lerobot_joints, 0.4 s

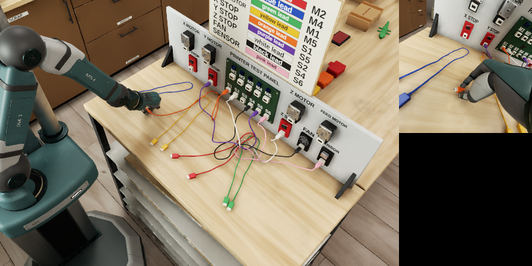R joints -92 24 128 -12 26, 11 498 16, -27 8 -96, 31 95 0, 2, tips 9 33 124, 16 55 125, 7 44 68. Torso joints 611. Base. Camera 784 5 1009, -44 43 -78, 70 71 -1
{"j1.pos": -92.4, "j2.pos": 24.1, "j3.pos": 128.3, "j4.pos": -12.0, "j5.pos": 26.1, "grip.pos": 2, "thumb_x.pos": 9.0, "thumb_y.pos": 32.6, "thumb_z.pos": 124.5, "index_x.pos": 16.2, "index_y.pos": 54.7, "index_z.pos": 125.3, "middle_x.pos": 6.5, "middle_y.pos": 43.7, "middle_z.pos": 68.0, "t1.pos": 610.5, "forward.pos": 0.0, "left.pos": 0.0, "turn_left.pos": 0.0}

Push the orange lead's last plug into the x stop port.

{"j1.pos": -91.4, "j2.pos": 27.2, "j3.pos": 133.5, "j4.pos": -28.1, "j5.pos": 46.0, "grip.pos": 0, "thumb_x.pos": 16.1, "thumb_y.pos": 40.7, "thumb_z.pos": 123.1, "index_x.pos": 16.6, "index_y.pos": 50.5, "index_z.pos": 123.9, "middle_x.pos": 6.5, "middle_y.pos": 43.7, "middle_z.pos": 67.2, "t1.pos": 609.9, "forward.pos": 0.0, "left.pos": 0.0, "turn_left.pos": 0.0}
